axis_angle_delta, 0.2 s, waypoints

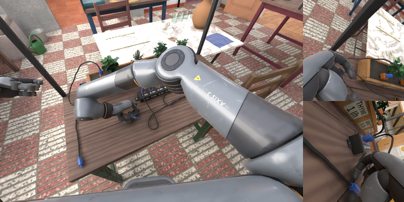R 426 46 804, -23 -50 -84, 75 -64 17, 13, tips 16 26 107, 26 67 109, 6 43 74, -13 41 66. L 466 350 1007, 17 -91 -38, -71 -38 60, 13, tips 17 -26 108, 26 -67 108, 6 -44 75, -13 -40 66. Base. Camera 123 -7 1330, 60 -6 -80, -10 -100 0

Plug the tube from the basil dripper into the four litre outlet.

right position: 0.0 0.0 -0.3; rotation: -0.10 -0.91 0.41 0.1; gripper: 0.6; thumb: 0.1 0.3 0.1; index: -0.1 -0.5 0.0; middle: 0.0 0.0 -0.1; ring: 0.0 0.0 0.0
left position: 0.0 0.0 0.0; thumb: 0.0 0.0 0.0; index: 0.0 -0.1 0.0; middle: 0.0 0.0 0.0; ring: 0.0 0.0 0.0
base: 0.0 0.0 0.0
